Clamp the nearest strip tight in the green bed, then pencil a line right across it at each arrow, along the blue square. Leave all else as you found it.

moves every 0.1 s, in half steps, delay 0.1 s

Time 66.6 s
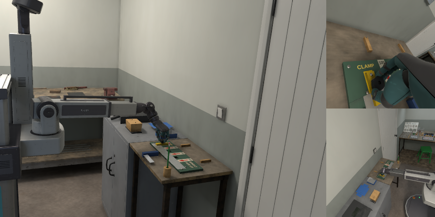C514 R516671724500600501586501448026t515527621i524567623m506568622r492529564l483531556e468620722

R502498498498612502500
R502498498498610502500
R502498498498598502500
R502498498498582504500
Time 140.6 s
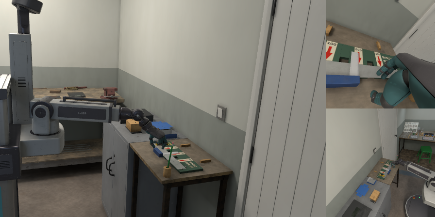C514 R509662670508599511599494489037t515521622i523574623m506574623r491531578l482532570e452614662

R504506582486438505500
R504506564488450505500
R506504544492464505500
R504502522496480502500
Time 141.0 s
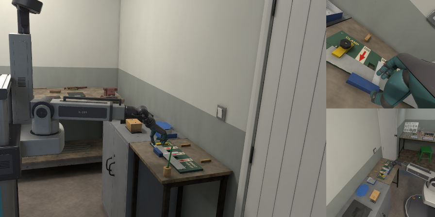C514 R509663686501600502595499531037t515521622i523574623m506574623r491531578l482532570e459613670

R503500508
hold
R502500500
R502504500
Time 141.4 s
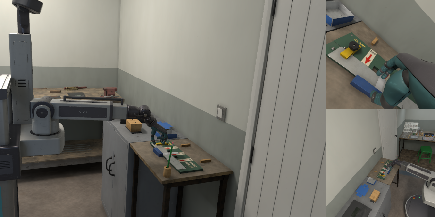C514 R509663689500600500592500539037t515521622i523574623m506574623r491531578l482532570e461613671

R502518500
R502534498
R502542498
R502542498
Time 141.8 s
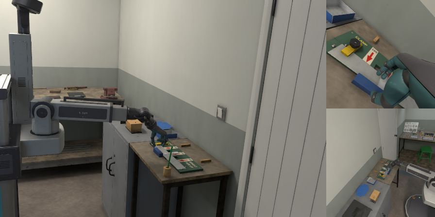C514 R509668689500600500592500539037t515521622i523574623m506574623r491531578l482532570e461616671

R502538500
R502532500
R502518500
R502506500
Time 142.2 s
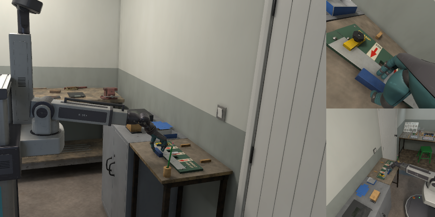C514 R510675689500600500592500539037t515521622i523574623m506574623r491531578l482532570e461623671

hold
Rt500504500i500495500m500497500
Rt500507500i500492500m500493500
Rt500510500i500489500m500490500
Rt500511500i500489499m500489500
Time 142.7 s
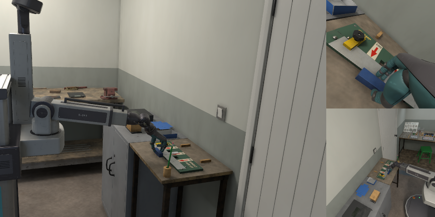C514 R510676689500600500592500539028t515526622i523568623m506570623r491531578l482532570e461623671

Rt500510500i500493499m500490500
Rt500501499i500497499m500499499
Rt501505497i499496499m499498498r500499497l501500498
Rt501510496i499494499m499496497r500499496l502499496
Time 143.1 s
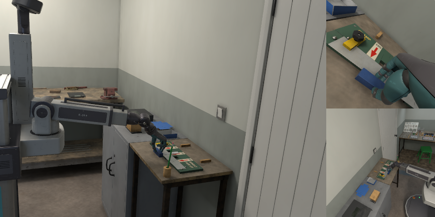C514 R510675689500600500592500539021t515529623i524565623m507565624r491531578l482532570e461623671

Rt501510497r500499496
Ri499492499m500494498r500499496l502499496
Rr500499496l501499496
Rt501510497r500499496l501499496
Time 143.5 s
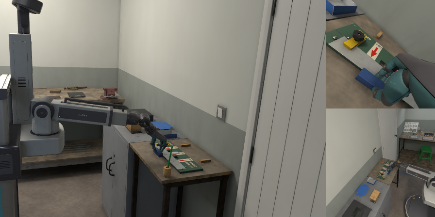C514 R510676689500600500592500539019t515530622i524564623m506565623r492530574l483531565e461623671

Ri499494499m500495498r500499496l501499496
Rr500499496l501500496
R500500500r500499496
R493500507r500499496
R484500518r500500496l500501498
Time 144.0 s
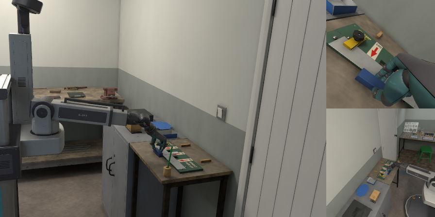C514 R510676689500600500592500539019t515529622i524564623m506564623r492529569l484530560e461623671

R479500534
R477500549
R476500557r500500497
R476500559
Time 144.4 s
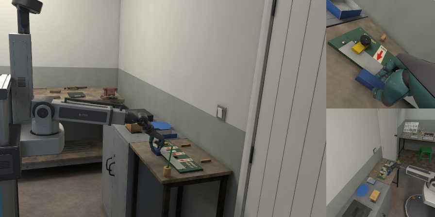C514 R506676695500600500592500539019t514529622i523563623m506564623r492529566l483531557e457623676

R476500557
R477500553
R482500542
R489500529
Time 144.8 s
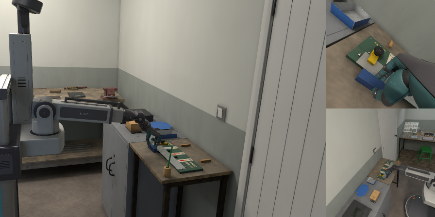C514 R501675706500600500592500539019t514529622i523563623m506564623r492528565l483531557e452623685

R496500517
hold
Rt503511497
hold
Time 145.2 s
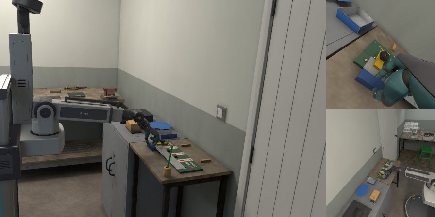C514 R498676711500600500592500539019t514529622i523563623m506564623r492528565l483531557e451623689

hold
hold
R502498498
hold
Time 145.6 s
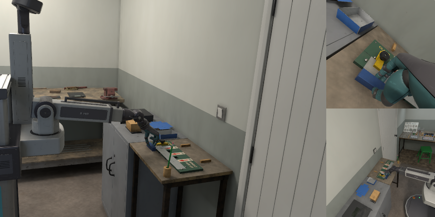C514 R498675711500600500592500539020t515529622i523563623m507564623r492528565l483531557e451623689

R502500498
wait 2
R506500501
R512500503500502500500
R517500504m500497499
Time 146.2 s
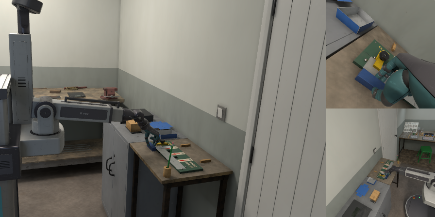C514 R499675711500600500592500539019t515529622i523563623m506564622r492528565l483531557e451623689

R515500507
hold
R506500501
Ri500497500
R504500502
hold
